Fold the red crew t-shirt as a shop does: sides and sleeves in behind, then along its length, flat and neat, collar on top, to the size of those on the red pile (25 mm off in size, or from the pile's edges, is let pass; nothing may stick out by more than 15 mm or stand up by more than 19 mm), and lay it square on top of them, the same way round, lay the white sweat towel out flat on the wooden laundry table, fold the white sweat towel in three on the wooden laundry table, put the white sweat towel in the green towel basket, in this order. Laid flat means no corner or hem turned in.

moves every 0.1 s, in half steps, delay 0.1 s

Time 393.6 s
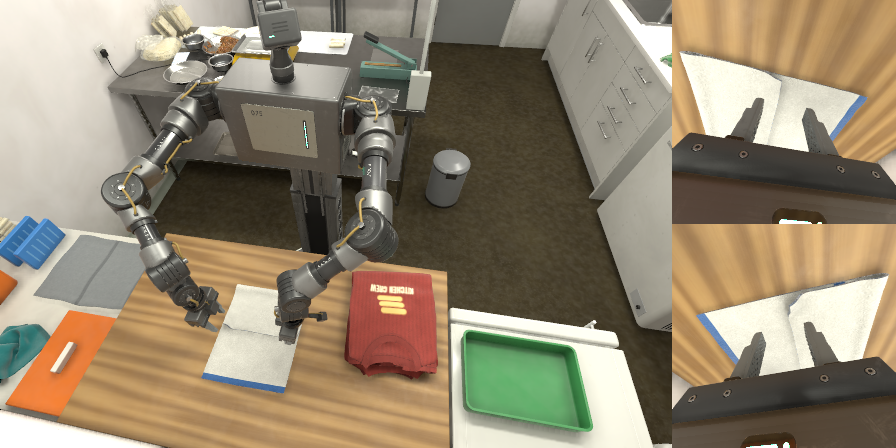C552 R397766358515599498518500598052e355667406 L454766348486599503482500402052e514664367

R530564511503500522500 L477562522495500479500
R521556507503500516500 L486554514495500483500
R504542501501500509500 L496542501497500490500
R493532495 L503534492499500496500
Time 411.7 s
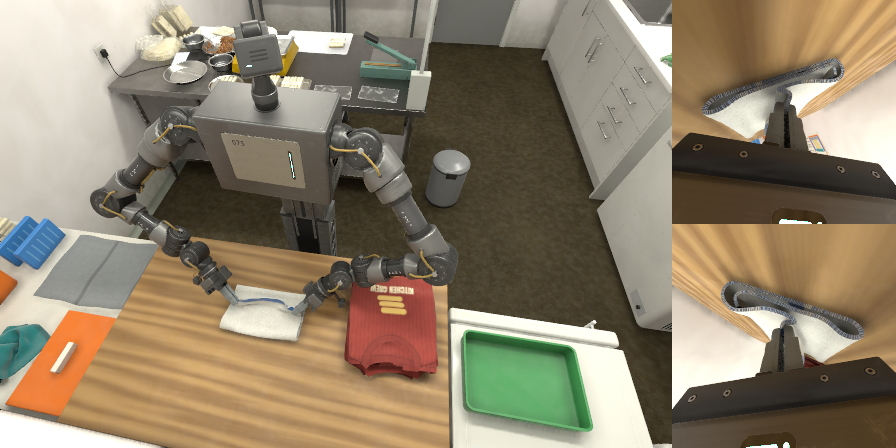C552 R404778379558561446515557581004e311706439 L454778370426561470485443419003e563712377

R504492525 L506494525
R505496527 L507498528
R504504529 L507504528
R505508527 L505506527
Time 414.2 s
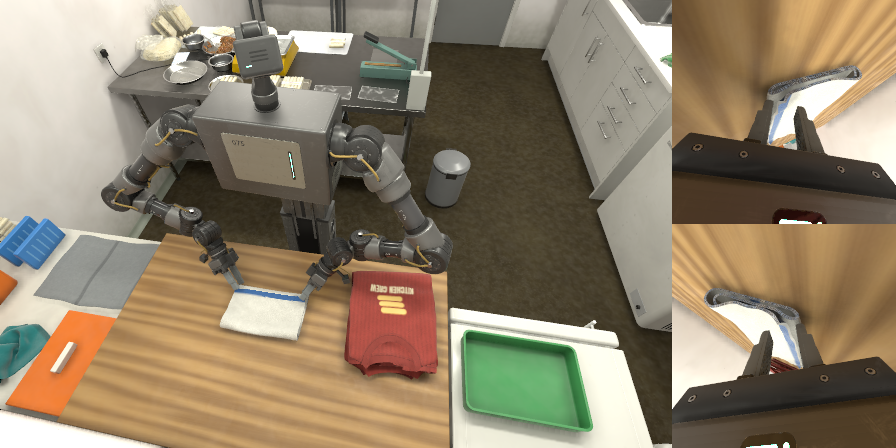C552 R403778396542572444516555582032e312711450 L461778386441572463485445418029e565721391

R496492522517506506508 L511492517513494488511
R497480509524504504500 L507480509519496488500
R497468501528504504507 L503468499526496488518
R496466492525502501500 L496464494524498492500
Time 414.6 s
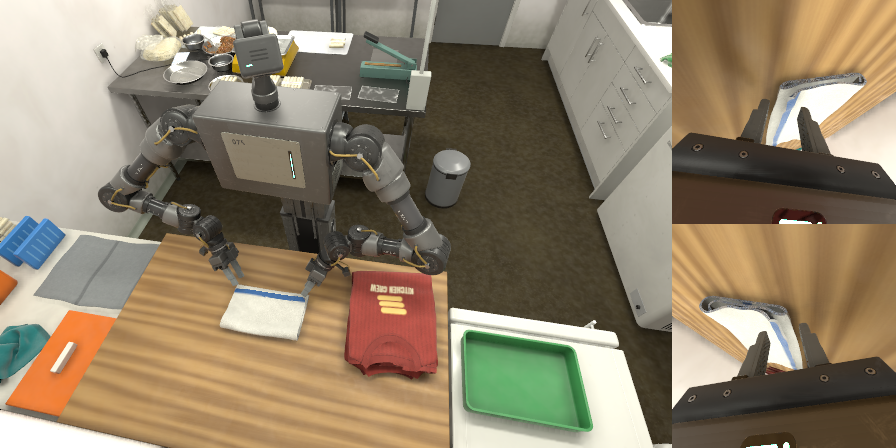C552 R402775400537580453517544588046e312709448 L463775389449580469484456412045e563721390

R493472489522502499500 L500470487520498492500
R495476490520500499500 L498474495519500494500
R495474492521500501505 L505476491518500492505
R495472485523500502500 L505476485521500489500
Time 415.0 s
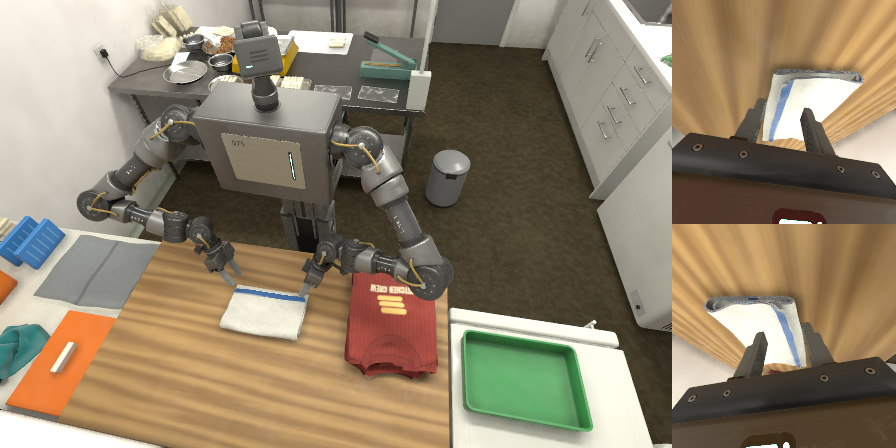C552 R402770398536586464518532593052e309699430 L461769387452585480483468407052e555705363

R491472478526502503500 L508476473524498485500e350336373
R492474469530502505500 L507476464528498482500e376348415
R493478466533502508500 L503480463527498478500e410380450
R497480463534502512500e556416393 L497482461524500475500e426406469
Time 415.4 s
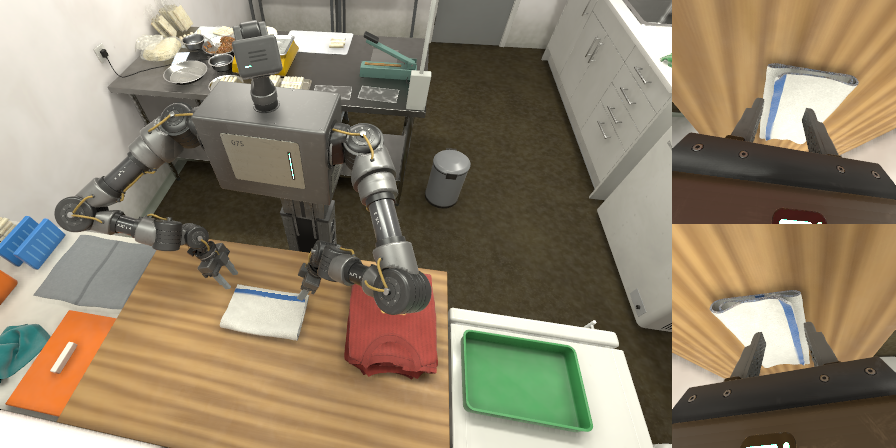C552 R400764393534592479518515597052e313685407 L462764382459591493482485403052e530677339

R497486463530502517500e565428402 L493488461519498471500e432434482
R497492461522500523500 L490494462511498470500e432458488
R498500465513500528500 L489498466503498469500e420468492
R498502470509500529500 L489500473498500470500
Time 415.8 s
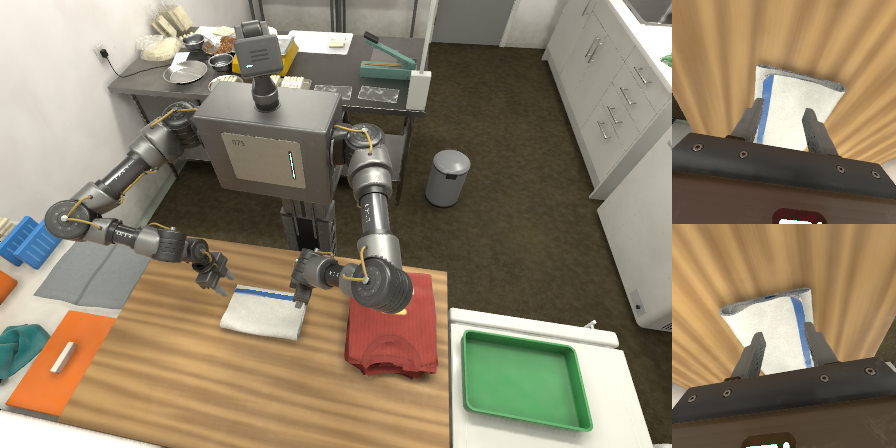C552 R400762386522597495518500598052e325671388 L460762375477597503482499402052e517663334

R499502478505500527500 L493502478495500473500
R499500485504500525500 L494502487494500476500
R501500492503500520500 L496502492495500479500
R502502494503500514500 L497500497497500486500
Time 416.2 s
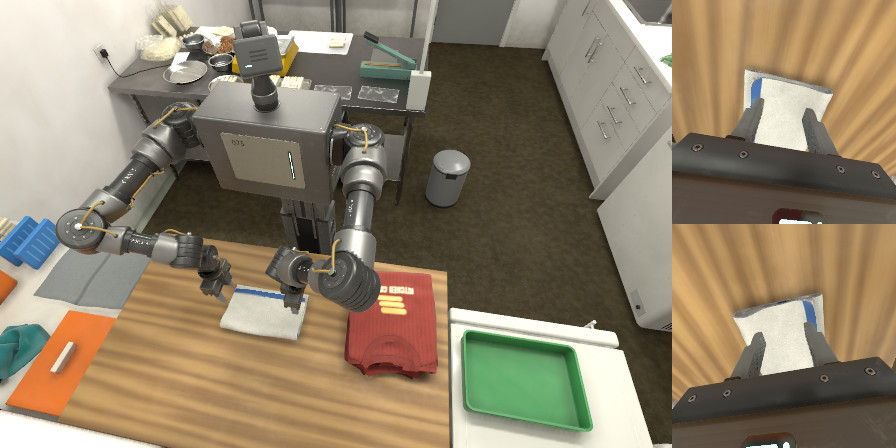C552 R399762381505600499519500598052e341666376 L459762371495600501482500402052e500658335

R501502498502500507500 L499500497498500493500
hold
hold
hold
R501512496500500500512 L501514496503500499512
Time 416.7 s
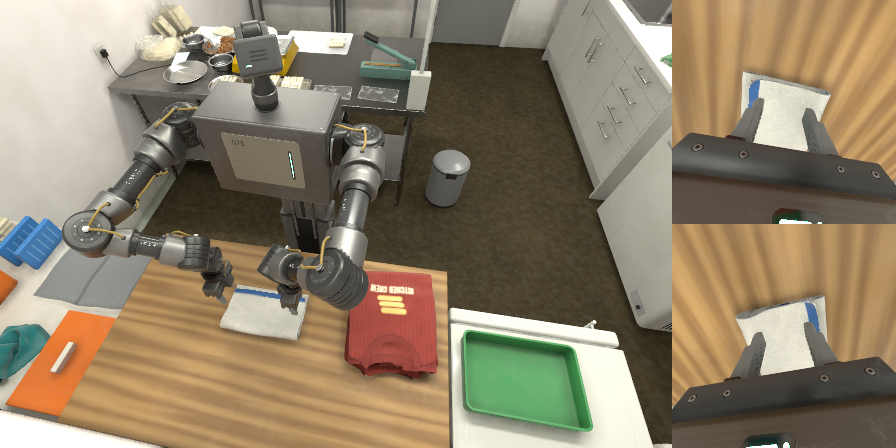C552 R399763381500600500519500598052e346665373 L458762370500600499482499402052e494657335

R499526491500498500523 L503530491503500499523e517532500
R498542489 L502546488e518550502
R495550490500500500524 L502550488500500500511e519558505
R496550494 L500550494
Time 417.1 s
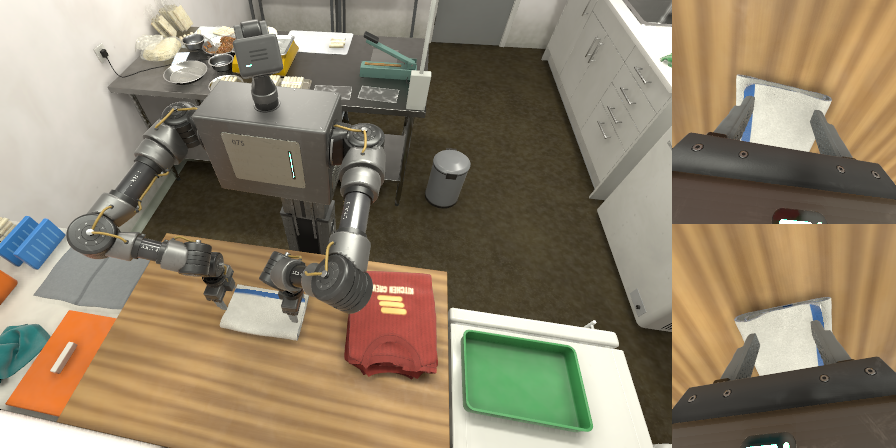C552 R399768379500600500518500598076e346669374 L459769368500600501482501402078e496662336

R497544497500500500507 L499544497500500500507
R501534498 L498534499
R502524501498500499509 L500524500500500500508
R500518500 L502518501
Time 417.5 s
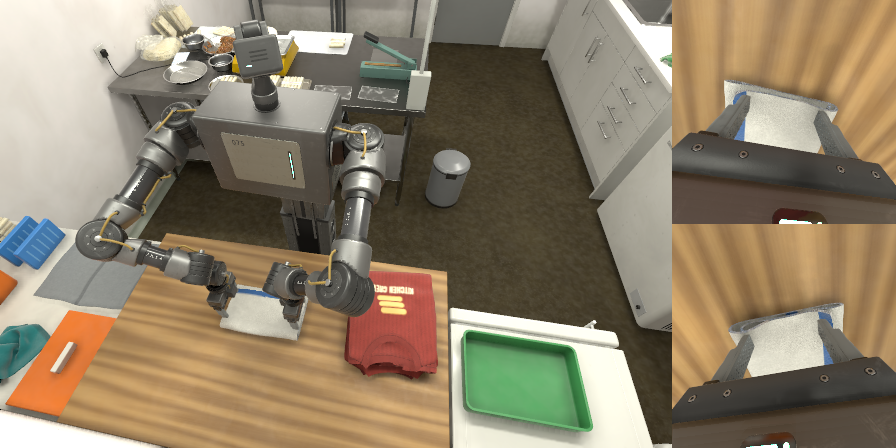C552 R399777379500600500518500598092e346675376 L459777368500600501482501402092e498671337

R500518500500500500508 L502516501499500502509e511522504
R500518500 L500516500e511522504
R501516503500500500508 L500516500500500500508e505518504
R500512500 L500514500e499514504
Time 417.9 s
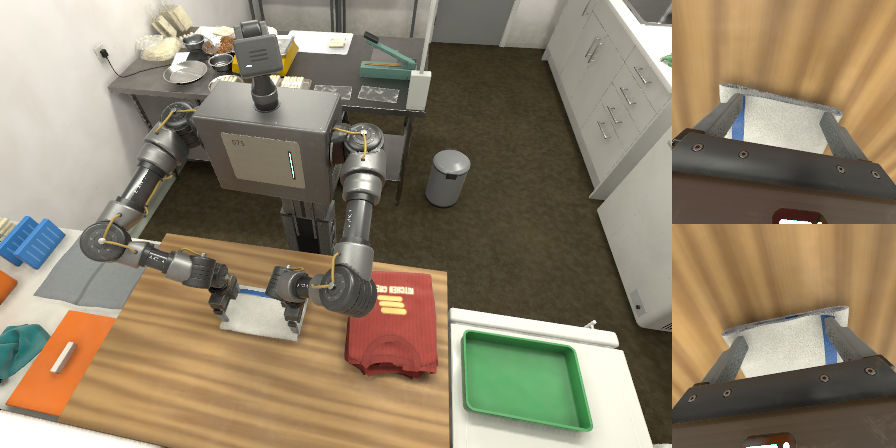C552 R399780379500600500518500598108e347678377 L459780367500600501482501402109e500675337

R498512499 L502514501
R497512501 L502512501
R497512501 L502514501
R500512500 L502514501
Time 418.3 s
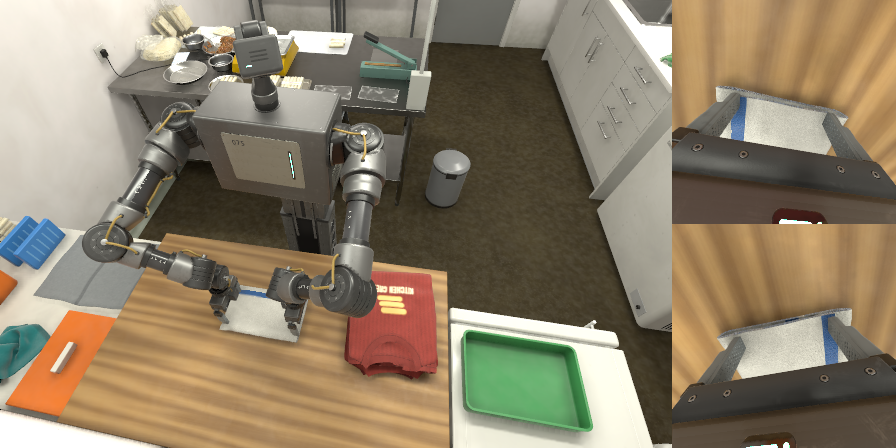C552 R399782379500600500518500598110e347680377 L459782368500600500482500402110e500677338

R500512500 L503516499
R498510499
R498510499 L503510499
hold
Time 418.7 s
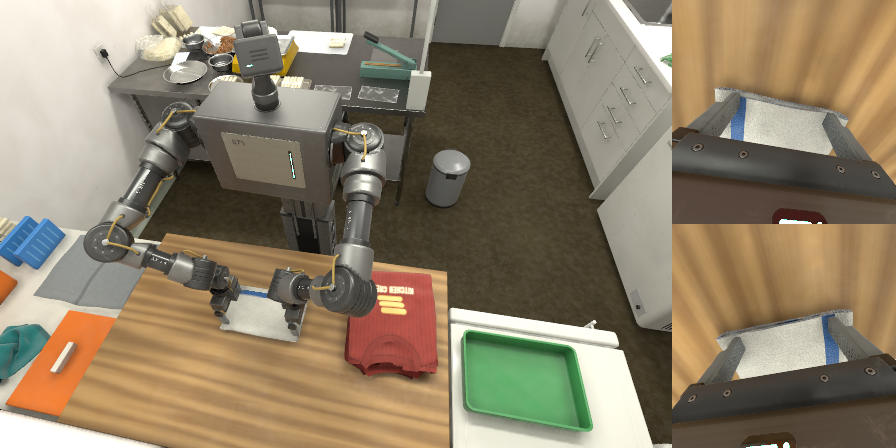C552 R399783379500600499518501598110e347681377 L459784368500600500481500402110e500678338

hold
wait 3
R498492499504500501500 L503492497
R496476499e503476491 L504474495
R494458498e498460489 L504456495
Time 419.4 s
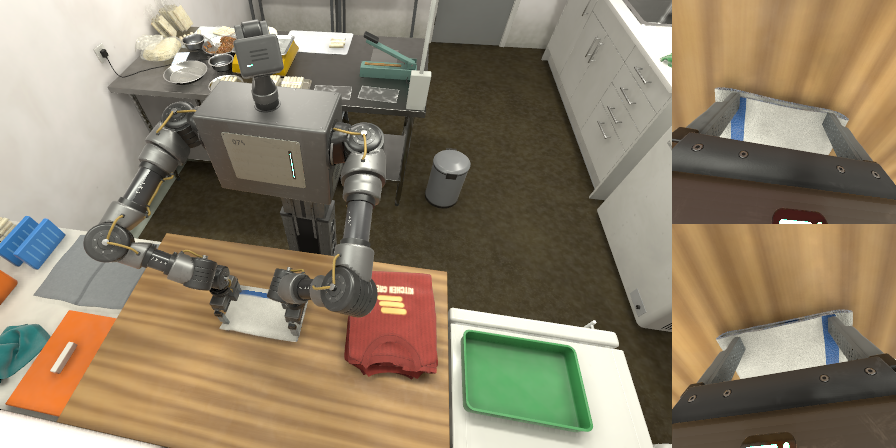C552 R399783379500600499518501598110e347681377 L459783368500600500481500402110e500678338

R494444498 L505442498
R496438501 L506438502
R494442504 L506442500
R495456502 L506458500
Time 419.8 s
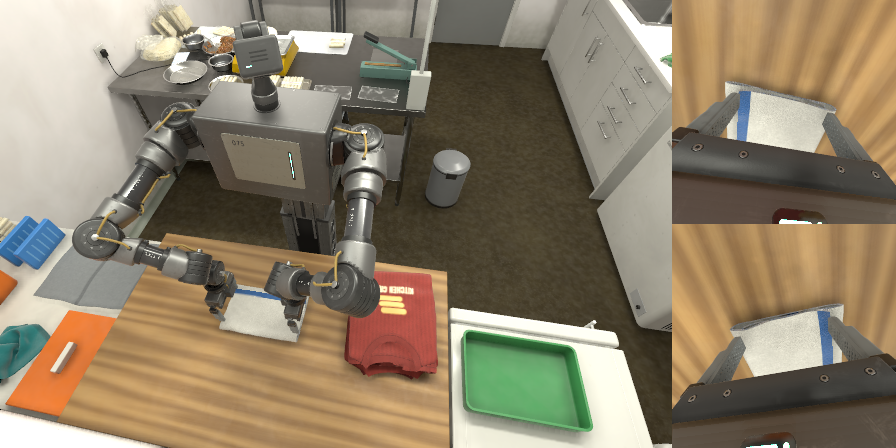C552 R398773378500600500518500598110e345673375 L460773367500600501482501402110e501670336

R496472501 L505472498
R496488499 L503488499
R498496499
hold
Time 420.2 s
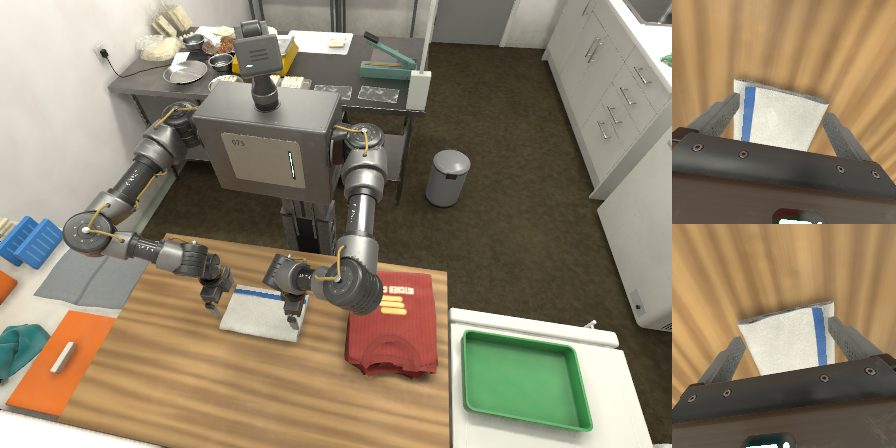C552 R397767379500600501518500598110e344668375 L461766367500600501482501402110e502665335

hold
hold
hold
hold
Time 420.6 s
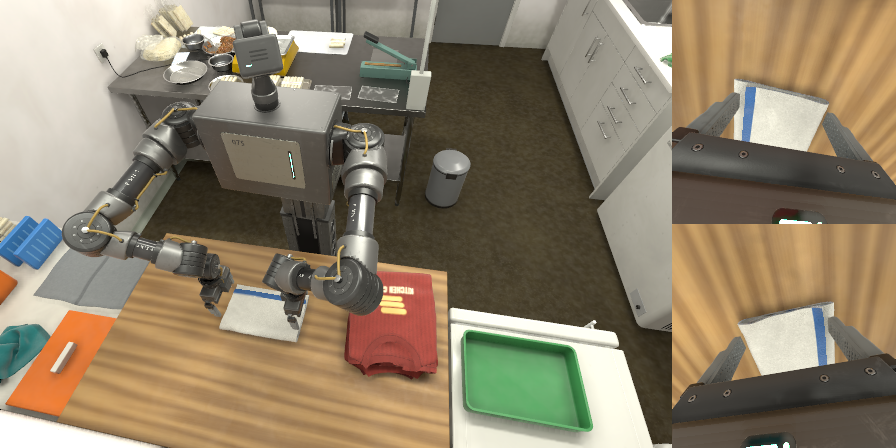C552 R397766379500600501518499598110e344668375 L461767367500600501482501402110e502665335

hold
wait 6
R500500500500498500500 L500500500498504499497
R502500501500492500492 L498500499498508499492
R502500501500486500500 L498500499500514500500
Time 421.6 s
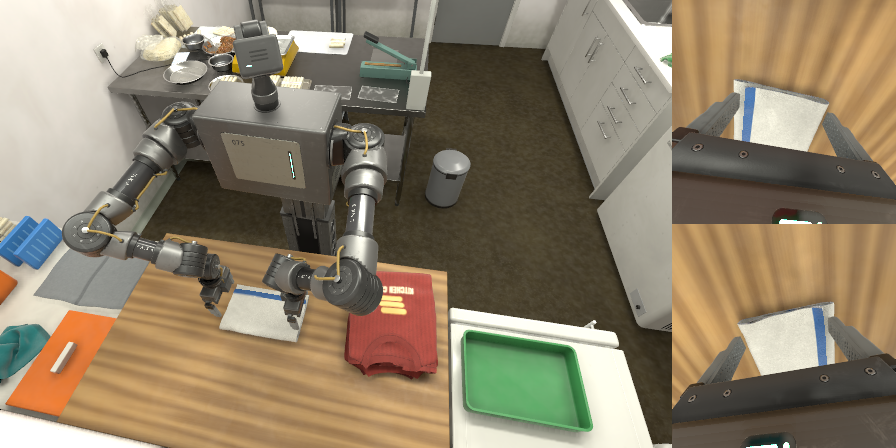C552 R397767378500600501517499599110e344668375 L461767367500600500480500402110e502665335

R502500501498482499486 L498500499499518502485e496494501
R503500499498476499500 L498500499499524502500
R503500499499472497491 L496500501499528502491
R503500499499466497500 L497500501499534502500
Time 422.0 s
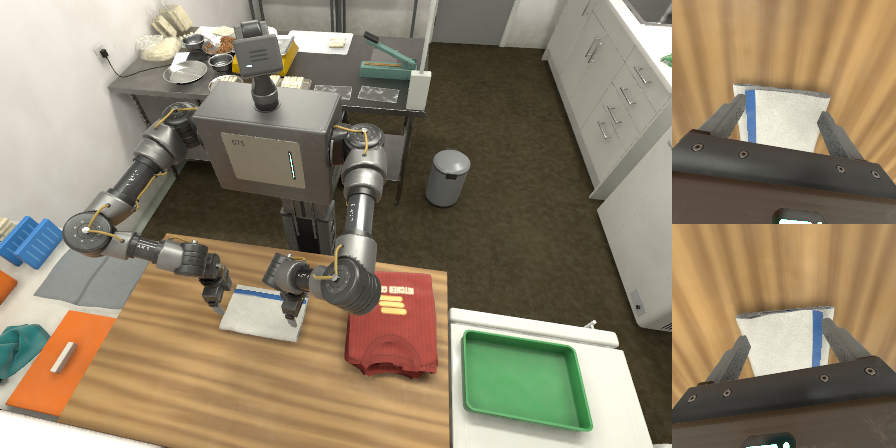C552 R397767378500600500503500600088e344668375 L460767367500600500467500406088e501664335

R503502499496464499491 L497502501499536504491
R503502499496460499500e503492497 L496502501497540503500
R504502499497460497492 L496502501497540503492
R505502498497460497500 L496502501499540502500
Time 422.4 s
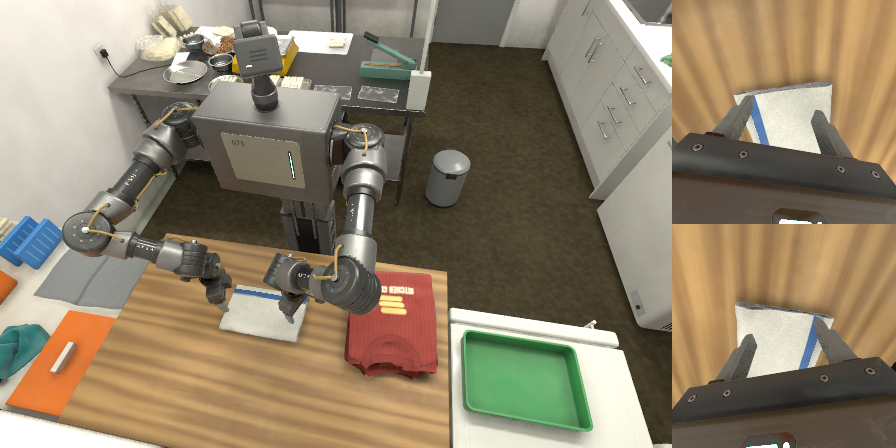C552 R398767378502600498477502597070e344667375 L459767367498600499444498417070e501664335

R504504499499460497493 L498502499499540502494
R503504499498460499500 L498504499499540504500e499496502
R503502499496460499494 L497504501499540504493
R503502499496460499500 L497504501499540504500
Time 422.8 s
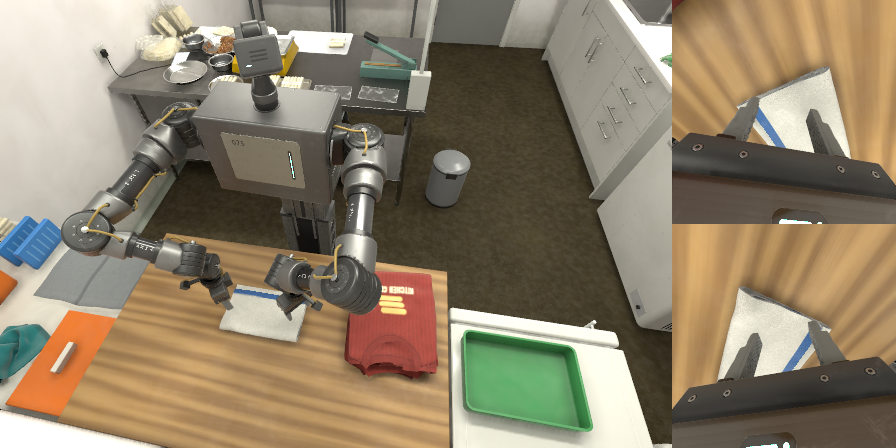C552 R398768378504600498451504587056e344667375 L459768367495600499423496436057e501663335

R503504499497460497495 L496504501497540503496
R503506499499462497500 L498504499497538503500
R502506501497460497497 L497504501499540502496e510512502
R502504501497460497500 L498504499499540502500
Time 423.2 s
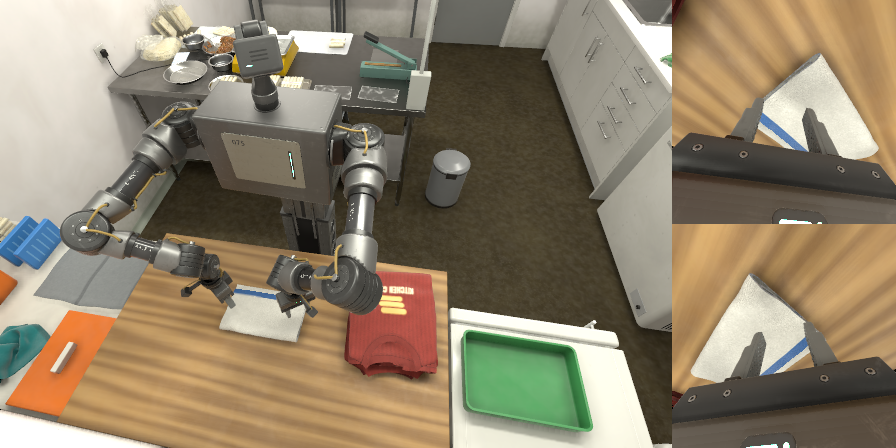C552 R399768378506600497430506571048e342667376 L458768367493600499409493459048e501663335

R502504501496460499497 L498506499499540504497
R503504499498460499500 L500506500499540504500
R503506499499460497500 L499506502499540504500
R502506501497460497500e497496501 L500506500497540503500e516516502
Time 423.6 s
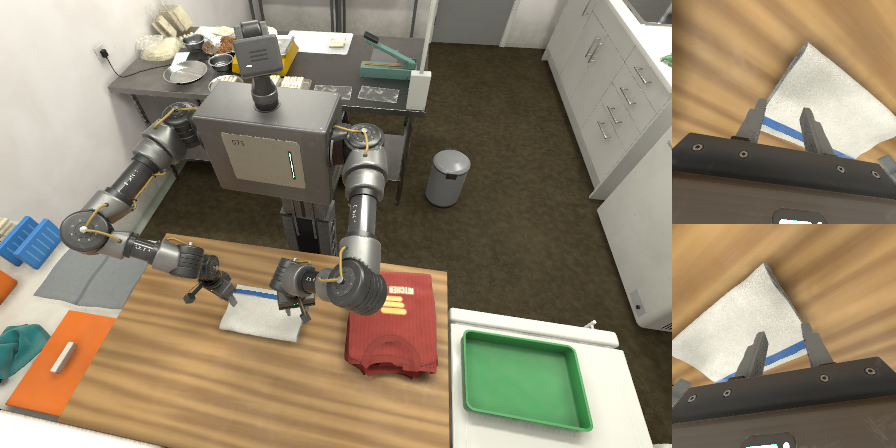C552 R399769378508600497413509548045e342667376 L458770367491600500401491486045e504665335

R499506502496462499500 L498506499497538503500
R500506500496464499500 L498506499499536502500e516516502
R500508500499470497497 L500506500499530502497
R500510500499482497497 L502510501499520502497
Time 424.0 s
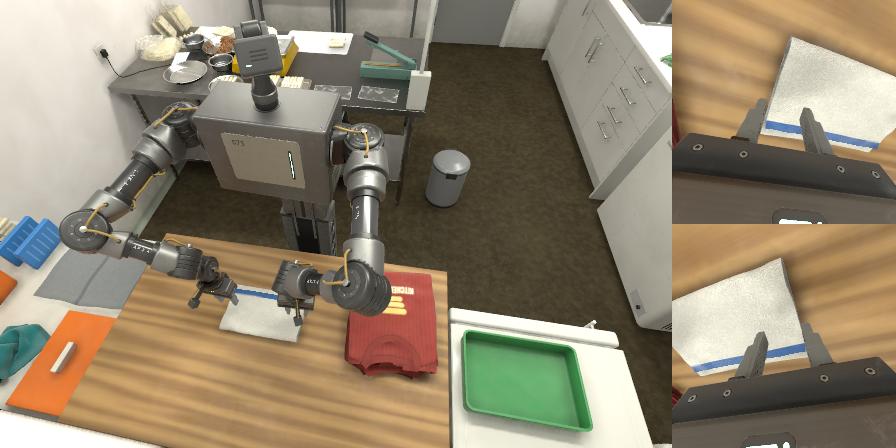C552 R399771378510599498403511524045e341667376 L458771367490599502401490512045e507668335

R500512500500492500497 L500512500500508500497
R500514500 L500514500
R500516500 L499516502
R500516500 L499516502
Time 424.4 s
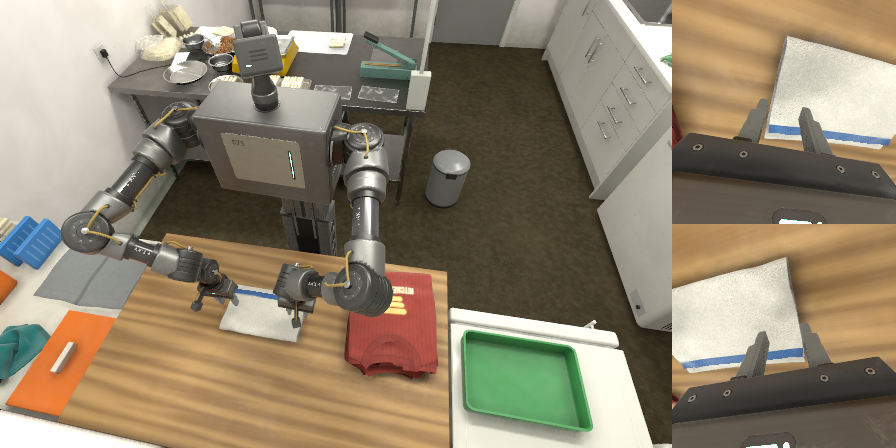C552 R399773378511599498402511518042e341668377 L458773367490599502402490518042e508670336

R500514500 L500514500
R500512500 L500512500
R500510500 L500512500
R500508500 L500508500
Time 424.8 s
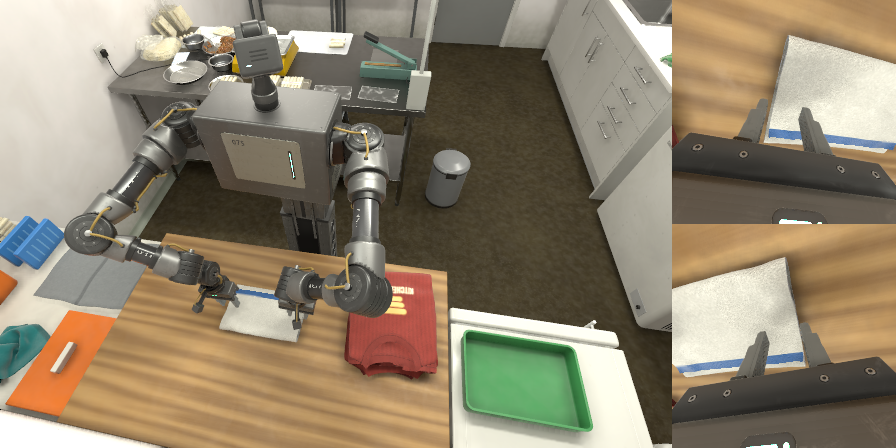C552 R399776377511599498402511518042e341671377 L458776367490599502402489518042e508672336

R500506500 L500506500
R499504502
hold
hold
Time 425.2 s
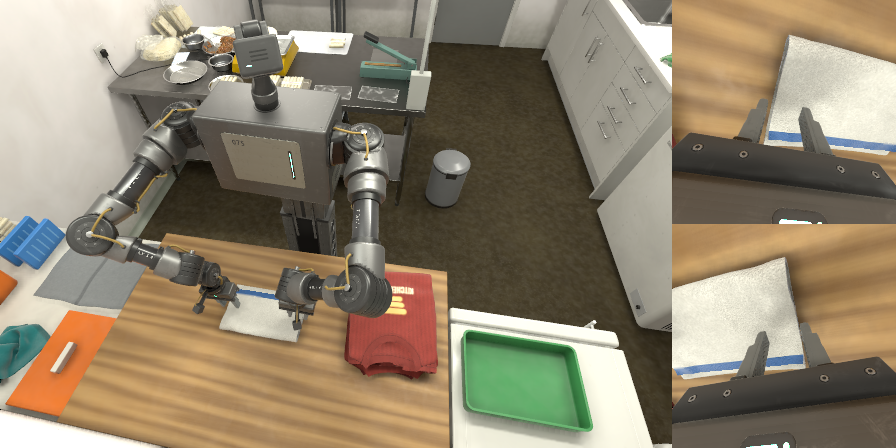C552 R399777378511599498402511518042e341672377 L458777367490599502402489518042e508673336

hold
R500508500 L500508500499500502500
R500518500 L500518500
R502524501498500499500 L499524502
R503522499e494526511 L499522502
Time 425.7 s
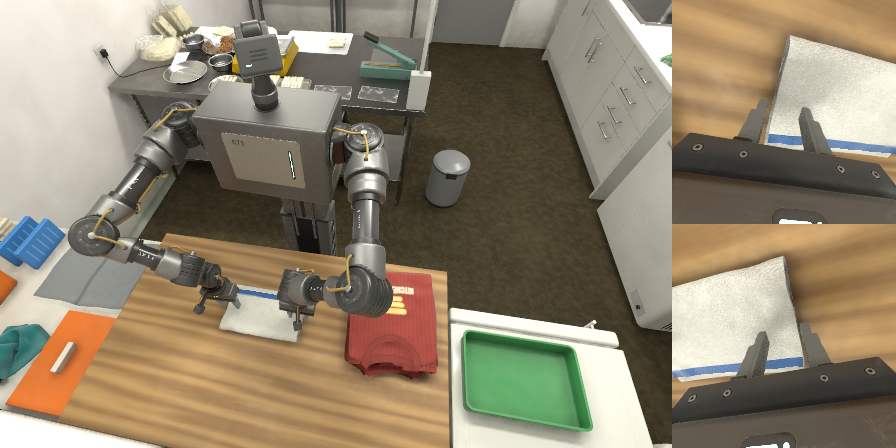C552 R399780378511599498402511518042e341673378 L458779367489599502402489518042e508675337

R500514500 L499514502
hold
hold
L500500500
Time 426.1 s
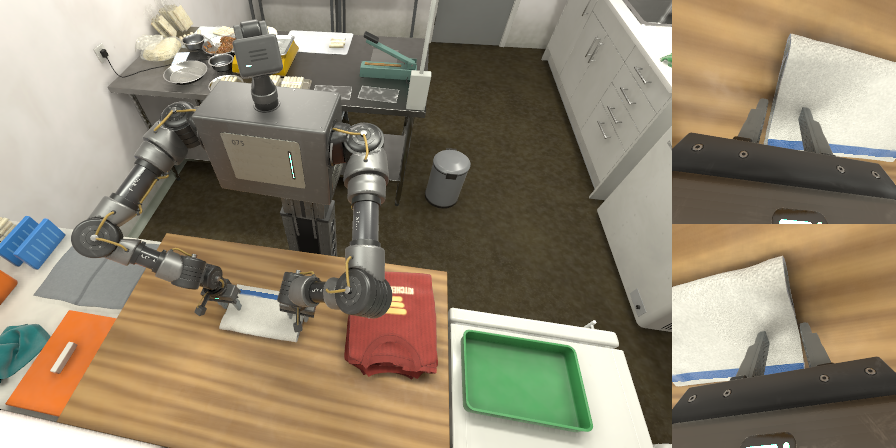C552 R399782378511599498402511518042e341677379 L457782367489599502402489518042e508677337

hold
R500502500 L500502500
R500508500 L500508500
R500512500 L500512500
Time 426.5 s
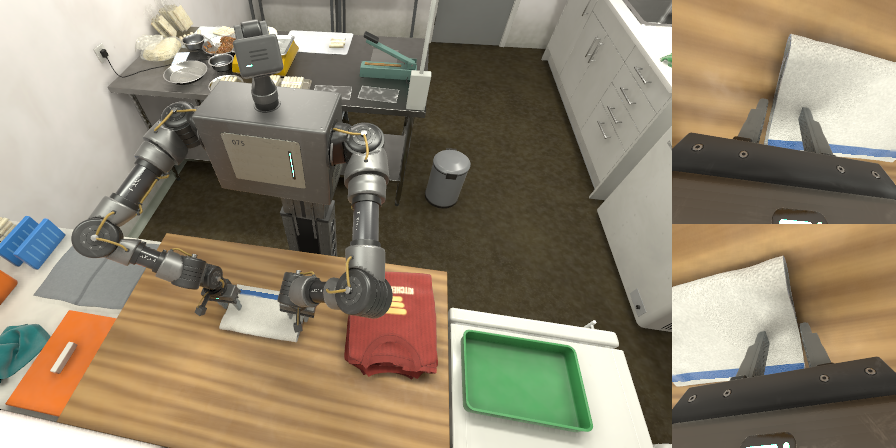C552 R399782378511599497402511518042e341677379 L458782367489599502402489518042e508677337

R502514501 L500514500
R502512501 L498512499
R500508500 L499510502
R500504500
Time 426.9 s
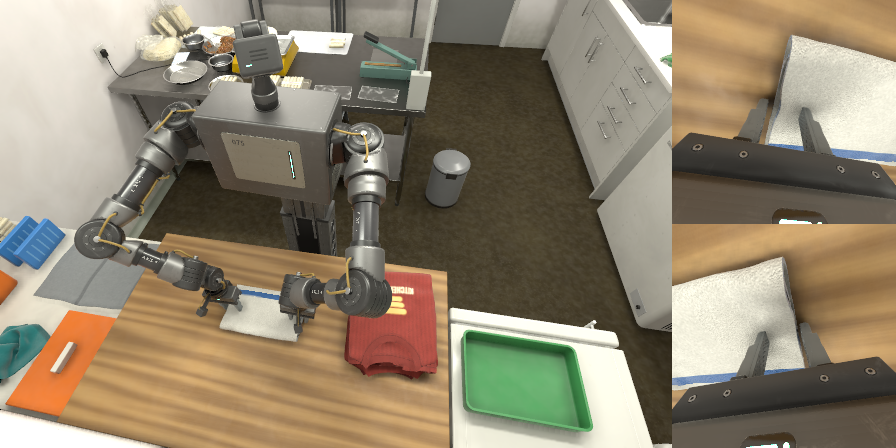C552 R400784378511599497402511518042e341679379 L457784367489599502402489518042e508679338

L500504500
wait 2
R500504500500500500496 L497506501500500500496
R503504499
R504504499502500501490 L496504501500500500491
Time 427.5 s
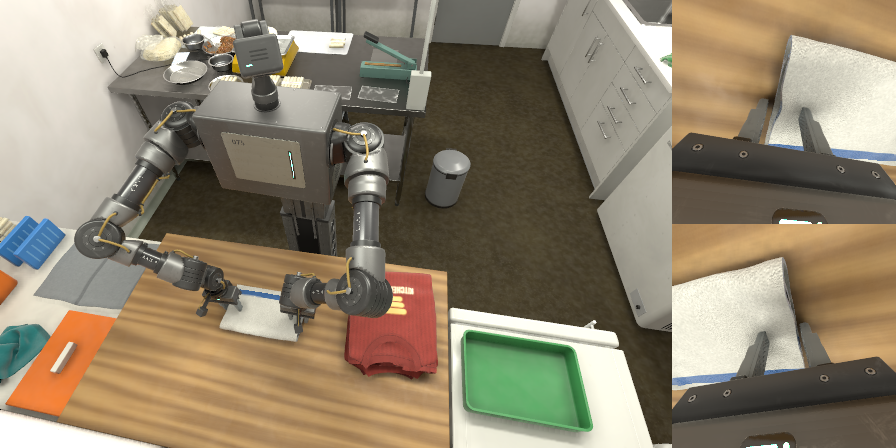C552 R400784378511599497402512518042e341679380 L457785367488599502402488518041e509680338

R504504499 L497504501
R503506499502500501495 L498506499499502497495
L497506501
R500504500499500502494 L500506500499500497494
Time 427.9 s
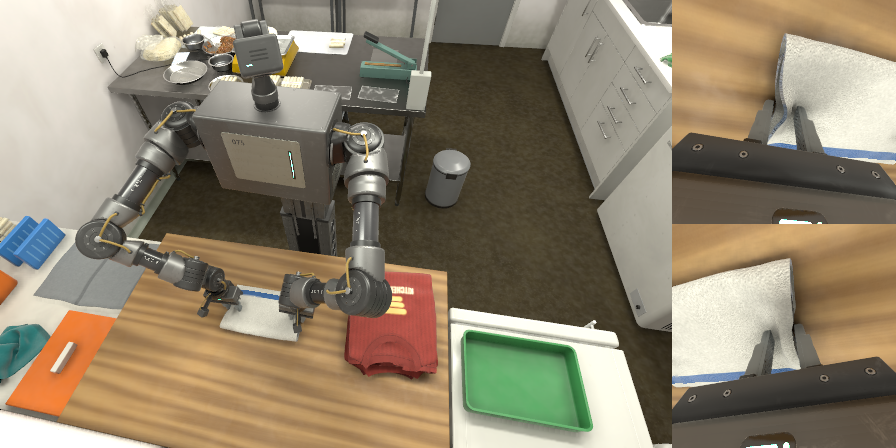C552 R401784377512599498402512518028e342679379 L456784367487599502402487518028e508680338

R503504499 L497504501
R500506500501500503494 L500506500501500496493
R502506501 L498506499
R500506500501500503493 L500506500501500498494
